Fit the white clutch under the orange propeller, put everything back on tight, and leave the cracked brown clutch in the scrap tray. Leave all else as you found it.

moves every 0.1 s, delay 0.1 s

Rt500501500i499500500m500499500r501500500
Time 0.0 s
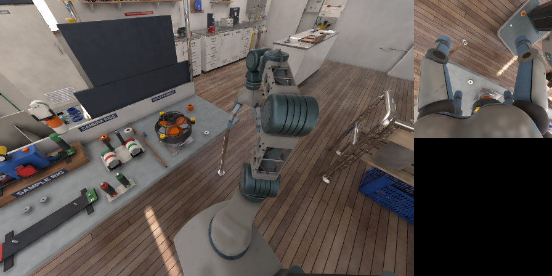C546 R547609387500600500413500450160t500407658i593500658m500593658r407500658e548553316 E471546

R500500500500505500500t500512500i488500500m500488500r512500500
R500500500500512500500e506501499
R500500500500512500500t500511499i489500499m500489499r511500499
R501500499500507500500t500511499i490500499m500490499r510500499
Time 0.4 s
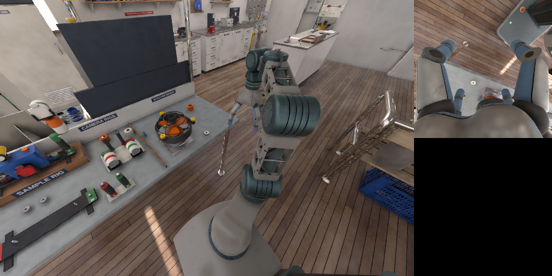C546 R547609387500600500408500460145t500418658i582500658m500582658r418500658e549553316 E471546

Rt500512500i489500500m500489500r511500500
R499500500t500512500i488500500m500488500r512500500
Rt500513500i488500500m500488500r512500500
R500497500t500512500i488500500m500488500r512500500e502497501
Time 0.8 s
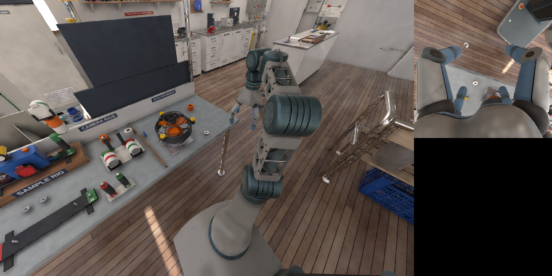C546 R547609386500600500407500463118t500433657i569500658m500569658r431500658e549553316 E471546

R500490500t500512500i488500500m500488500r512500500e502491501
R501482500t500512500i488500500m500488500r512500500e500483500
R500476500t500512500i488500500m500488500r512500500e498479499
R499474500t500512500i488500500m500488500r512500500e498477499
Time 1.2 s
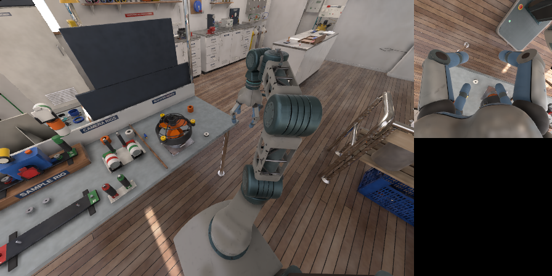C546 R547609387500600500407500463087t500449657i555500658m500555658r445500658e549554316 E471546

R499475500t500512500i488500500m500488500r512500500e499477500
R500480500t500512500i488500500m500488500r512500500e503478502
R500489500t500512500i487500500m500487500r513500500e503486502
Rt500512500i487500500m500487500r513500500
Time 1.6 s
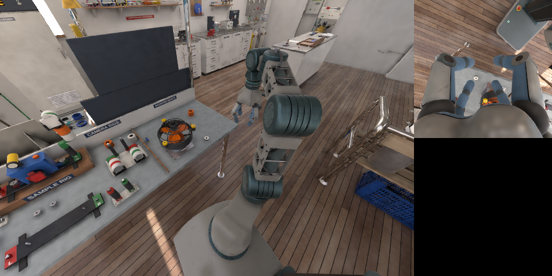C546 R547609386500600500407500463058t500464658i541500658m500541658r459500658e549554316 E471546

Rt500512500i487500500m500487500r513500500
Rt500512500i487500500m500487500r513500500
Ri487500500m500487500r513500500
Rt500506500i489500500m500489500r511500500
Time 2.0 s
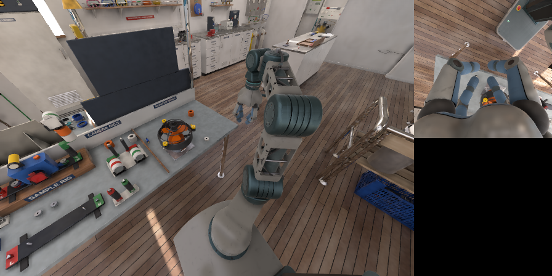C546 R547609386500600500407500463027t500479658i525500658m500525658r475500658e549553316 E471546

Ri494500500m500494500r506500500
R498500500500502500500t500503499i496500498m500496498r504500498
R496500500500504500500t500501500i498500500m500498500r502500500
R492500500500507500500i499500500m500499500r501500500
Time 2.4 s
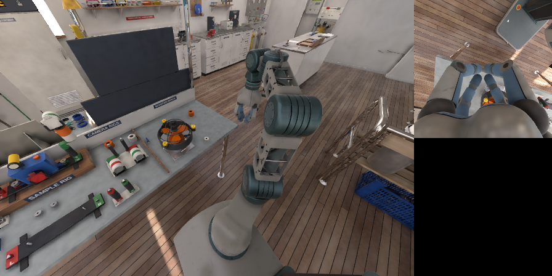C546 R546609386500600500406500465013t500484657i517500657m500517657r483500657e549553316 E471546

R489500500500510500500
R487501500500513500500
R484501499500515500500
R482501498500518500500e497499500
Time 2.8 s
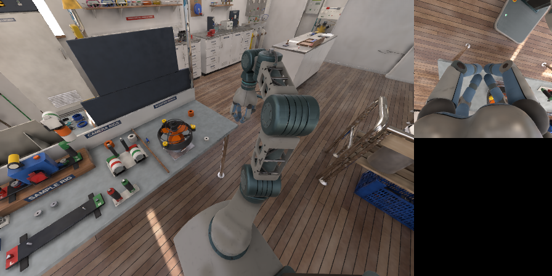C546 R542609386500600500402500480013t500484658i516500658m500516658r484500658e548553316 E471546

R479502498500521500500e497499500
R478503498500524501500e495499500
R475503496500525501500e493499499
R473503495500527500500e492499498
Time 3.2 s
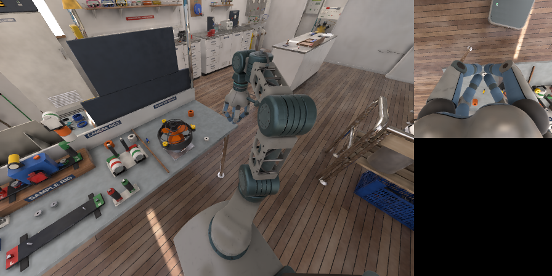C546 R533610385499600500401499512013t500484658i516500658m500516658r484500658e546553316 E471546

R472504494499530500500e492500498
R471504494499532500500e493500499
R471504493499533500500e493500499
R471505491500534500500e493500498
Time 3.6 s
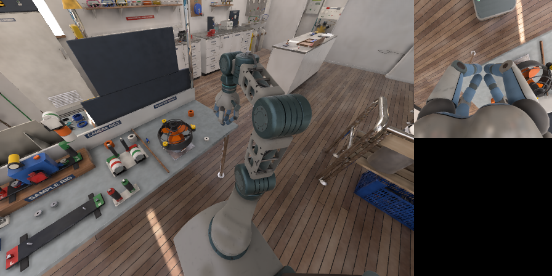C546 R521611383499600499416500554013t500484658i516500658m500516658r484500658e542552315 E471546

R470505489500535500500e493500497
R470504488500536500500e493500498
R471504488499536500500e493500498
R472505487499536501500e494500498
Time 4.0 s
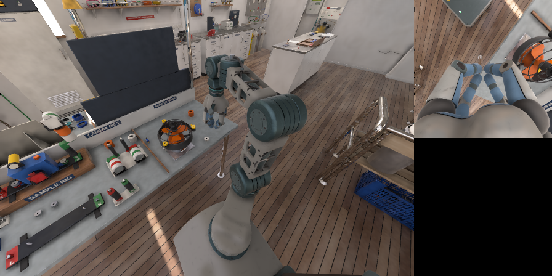C546 R508612378499600500454500589013t500484658i516500658m500516658r484500658e540552313 E471546

R473505486500537500500e495500498
R474505485500537500500e496500497
R474505484499536500500e495500498
R476505485499536500500e495500498
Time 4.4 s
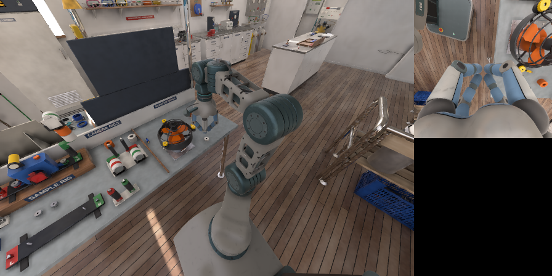C546 R497614372499600500506501600013t500484658i516500658m500516658r484500658e537552312 E471546

R478504485500535500500e497500498
R480504485500533500500e498501498
R482504485500532500500e498501498
R483504485500531500500e498501499
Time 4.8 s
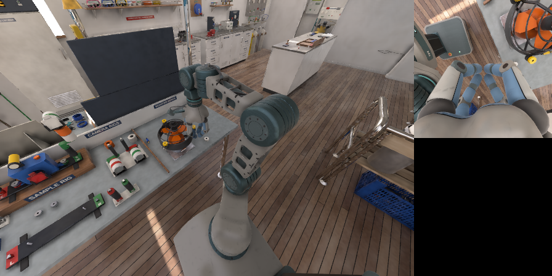C546 R487616365499600500553501585013t500484658i516500658m500516658r484500658e536552312 E471546

R484504486500529500500
R487504487500526500500
R488503488500524500500
R490502489500522500500
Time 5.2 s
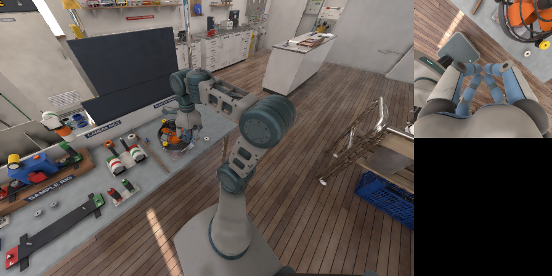C546 R481618359500600500582500557013t500484658i516500658m500516658r484500658e535553311 E471546

R491502490500519500500e500500501
R493502492500516500500e501499502
R494502493500514500500e500500501
R495501494500511500500e499500500
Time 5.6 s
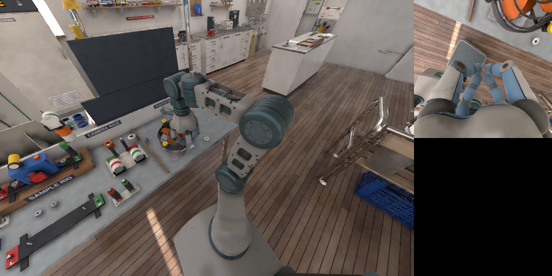C546 R477619355500600500595500532013t500484658i516500658m500516658r484500658e534553311 E471546

R496501496500508500500
R498501498500505500500
hold
hold
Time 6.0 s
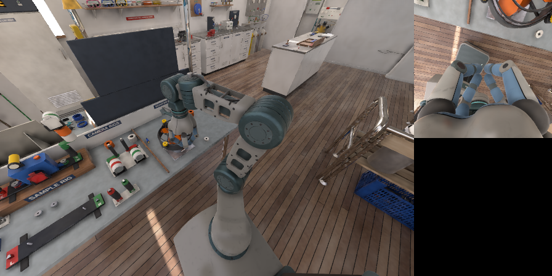C546 R476619354500600500598500522013t500484658i516500658m500516658r484500658e534553311 E471546

hold
B500500499
B500500493
B500500483
B500500471
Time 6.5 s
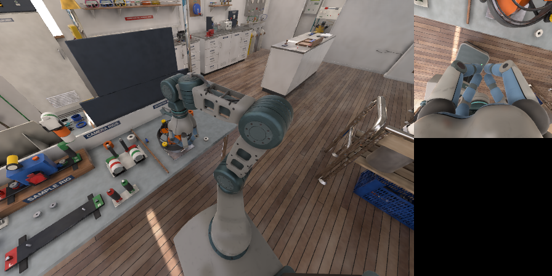C546 R476619354500600500598500522013t500484658i516500658m500516658r484500658e534553311 E471546

R501499500 B500500460
B500500450
R501500500 B500500441
B500500435
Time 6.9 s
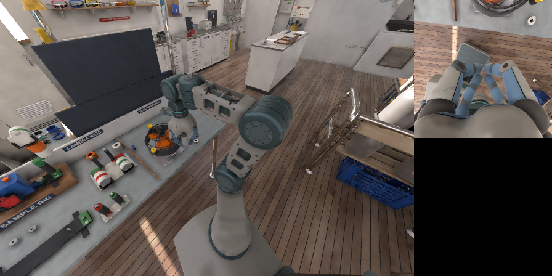C546 R476619354500600500597500522013t500484658i516500658m500516658r484500658e533553311 E471546

B500500430
B500500425
B500500422
R501500501 B500500422
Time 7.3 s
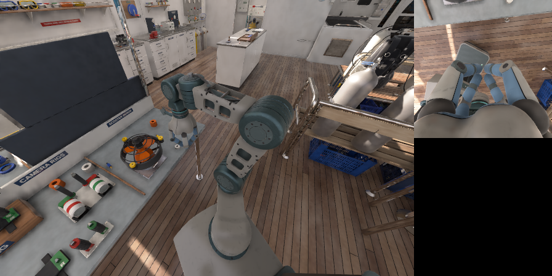C546 R476619354500600500598500522013t500484658i516500658m500516658r484500658e533553311 E471546

B500500424
B500500426
B500500430
B500500436
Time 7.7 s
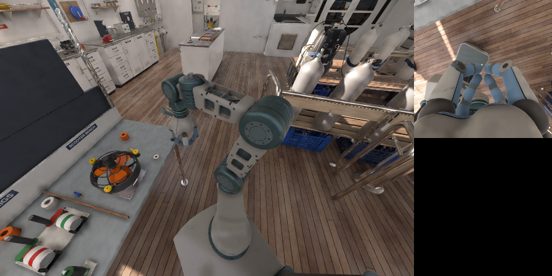C546 R477619354500600500598500522013t500484658i516500658m500516658r484500658e533553311 E471546

R499500499 B500500445
B500500454
B500500464
B500500474
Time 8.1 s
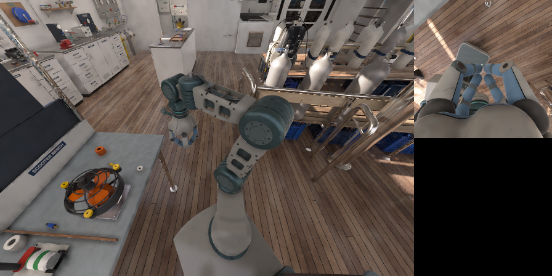C546 R476619354500600500598500522013t500484658i516500658m500516658r484500658e533553311 E471546

B500500485
R499500499
hold
hold
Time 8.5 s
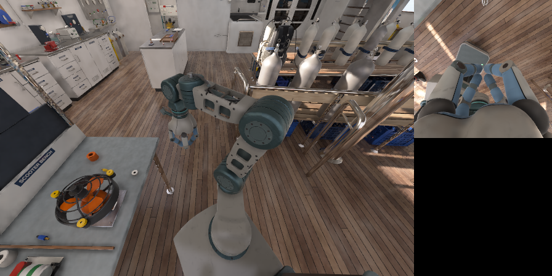C546 R476619354500600500598500522013t500484658i516500658m500516658r484500658e534553311 E471546

hold
hold
B504500500
B513500501
B523500502
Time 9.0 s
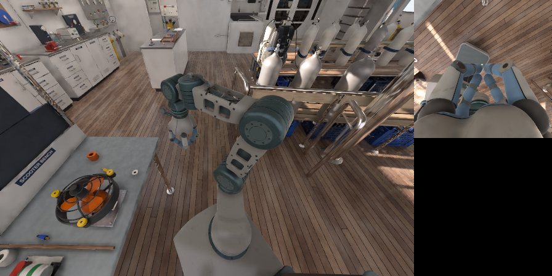C546 R476619354500600500597500522013t500484658i516500658m500516658r484500658e534553311 E471546

B533500503
B542500504
B550500506
B557500507
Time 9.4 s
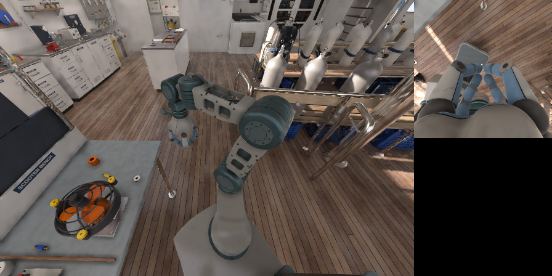C546 R476619354500600501597500522013t500484658i516500658m500516658r484500658e534553311 E471546

B562501507
B565501507
B567500506
B567500505
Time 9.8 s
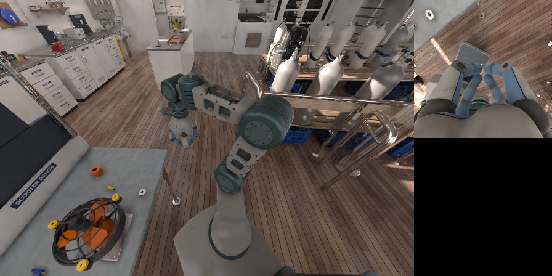C546 R476619354500600500597500522013t500484658i516500658m500516658r484500658e534553311 E471546

B564500507
B561501507
B556500506
B549500504
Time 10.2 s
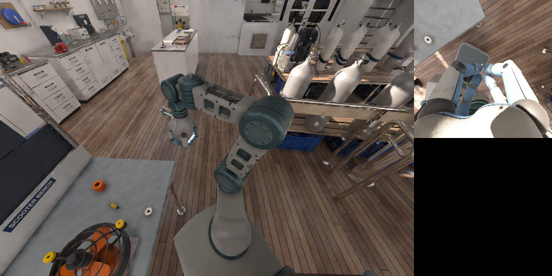C546 R476619354500600500598500522013t500484658i516500658m500516658r484500658e534553311 E471546

B541500503
B532500504
B522500503
B512500502
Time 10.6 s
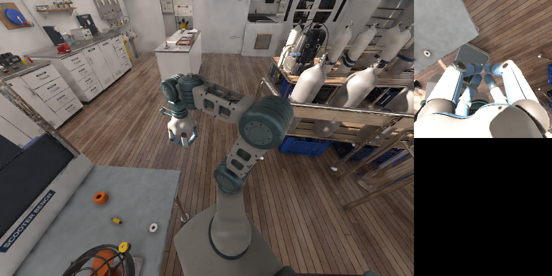C546 R476620354500600500598500522013t500484658i516500658m500516658r484500658e534553310 E471546

hold
hold
hold
hold
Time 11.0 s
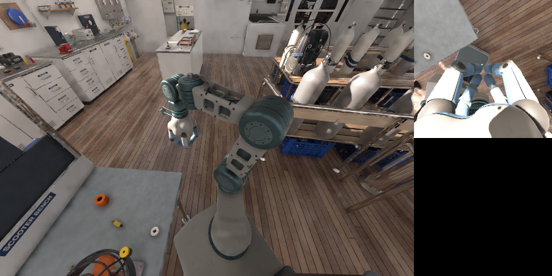C546 R476619354500600500598500522013t500484658i516500658m500516658r484500658e534553311 E471546

hold
hold
B500500501
B500500506
B500500515
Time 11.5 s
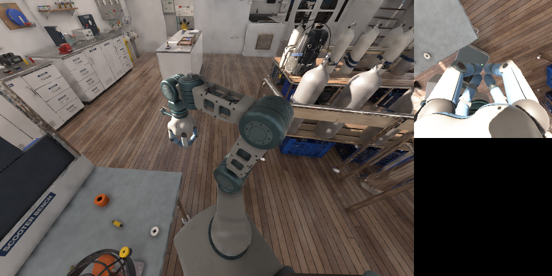C546 R476619354500600500597500522013t500484658i516500658m500516658r484500658e534553310 E471546

B500500526
B499500537
R499500499 B499500546
B499500554
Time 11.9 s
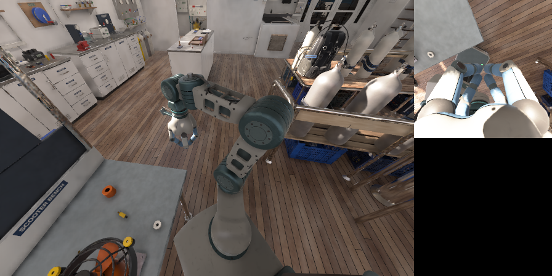C546 R476619354500600500598500522013t500484658i516500658m500516658r484500658e535553310 E471546

B499500561
B499500567
B499500572
R499500500 B499500576
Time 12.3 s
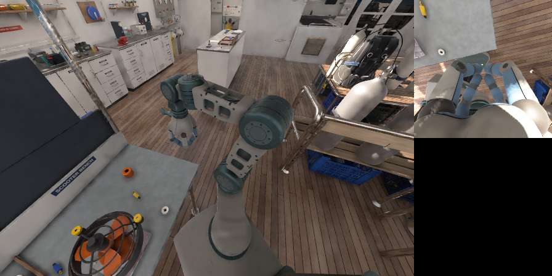C546 R476619353500600500597500522013t500484658i516500658m500516658r484500658e535553310 E471546

B499500579
B499500580
B499500579
B498500576
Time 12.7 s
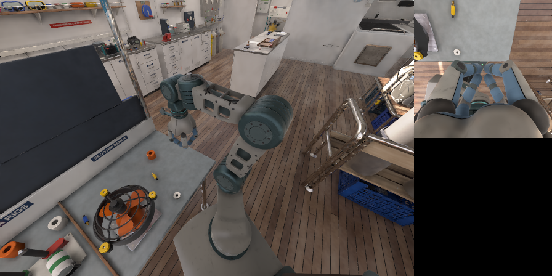C546 R476619353500600500597500522013t500484658i516500658m500516658r484500658e535553311 E471546

B498500572
B499500568
B500500562
B499500554
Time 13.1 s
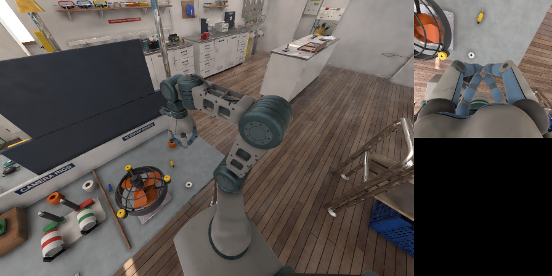C546 R476619353500600500597500522013t500484658i516500658m500516658r484500658e535553311 E471546

R501500500 B499500545
B499500536
R501500501 B500500526
B500500515
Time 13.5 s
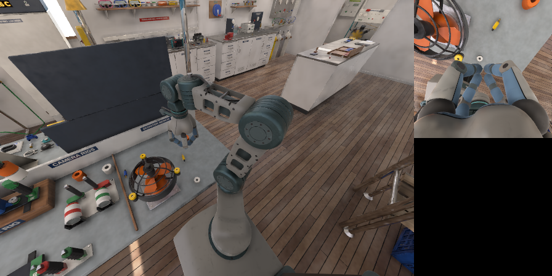C546 R476619353500600500597500522013t500484658i516500658m500516658r484500658e534553311 E471546

R501500501
hold
hold
hold
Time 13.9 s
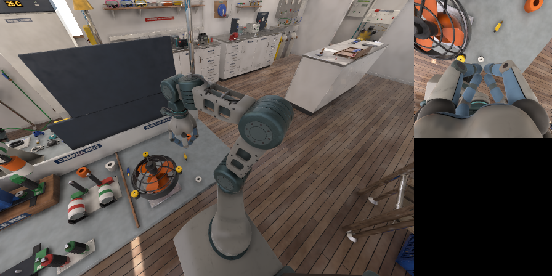C546 R476619354500600500597500522013t500484658i516500658m500516658r484500658e534553311 E471546

hold
E510500
E535499
E568498
E597497
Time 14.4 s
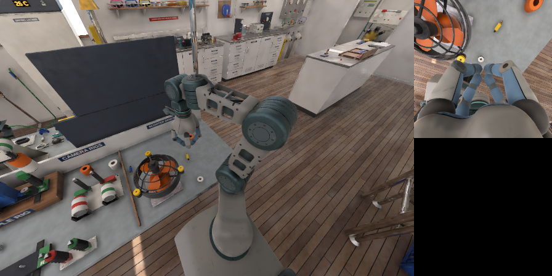C546 R482620355500600500598500518013t500484658i516500658m500516658r484500658e538553309 E473546

E613497
E609497
E587497
E553498
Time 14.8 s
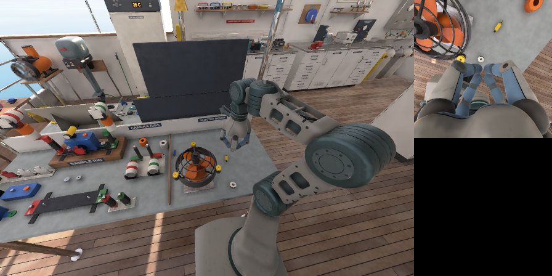C546 R537620351500600500597500474013t500484658i516500658m500516658r484500658e568554286 E499545

hold
hold
hold
hold
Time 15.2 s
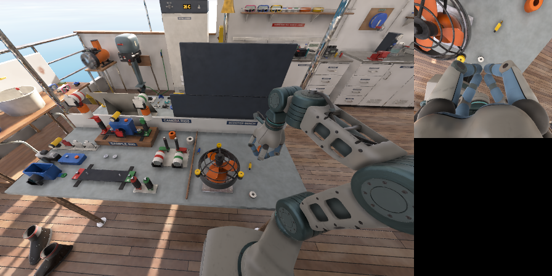C545 R559620343500600500590500457013t500484658i516500658m500516658r484500658e577554273 E509545

hold
hold
R490502507500502500500
R480505516500503500500
R467508527500504500500
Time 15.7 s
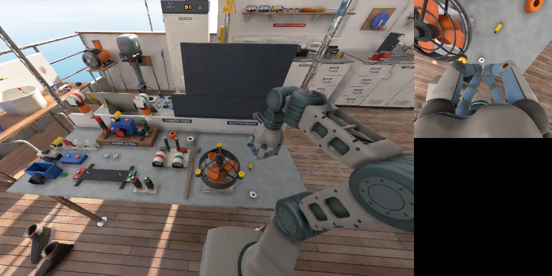C545 R556621344500600500589500455013t500484658i516500658m500516658r484500658e577554274 E509545

R458510534500504500500
R452511538500503500500
R451512539500503500500
R452513538501504501500
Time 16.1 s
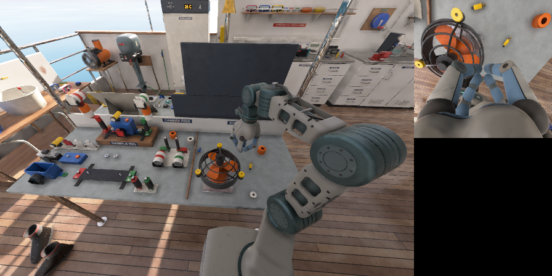C545 R539625358501600499587499451013t500484658i516500658m500516658r484500658e568553290 E509545

R456514535501504501500
R466514527501504500500
R477513518501503500500
R489508509
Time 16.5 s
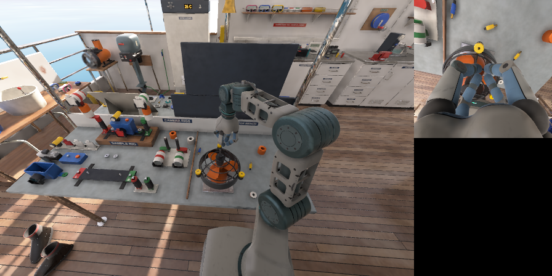C545 R522631371501600499584499446013t500484658i516500658m500516658r484500658e555555306 E509545

R498503503501501501500
hold
hold
R498508509
